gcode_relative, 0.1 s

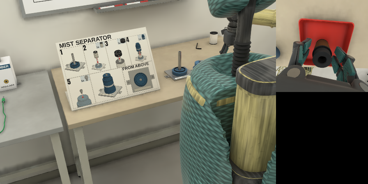R 589 -380 65, 0 0 -100, -25 -97 0, 68. Base. Camera -585 515 700, 83 -27 -49, -35 -94 -6

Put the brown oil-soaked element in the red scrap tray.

G91 G1 X0.0 Y0.0 Z0.0 A0.0 B0.0 C0.0 S72.1
